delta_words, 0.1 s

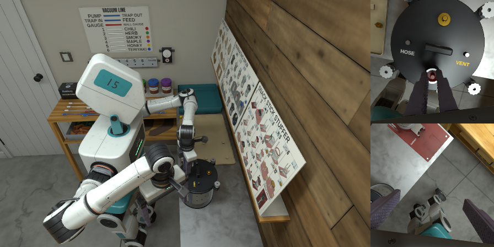R -68 702 378, 0 100 0, -81 0 -58, 128. L 3 923 708, 0 100 0, 38 0 -92, 16. Base. Camera 1997, 0 66 75, 100 1 0

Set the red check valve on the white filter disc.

R right 0 L up 19 away 4 B500500500
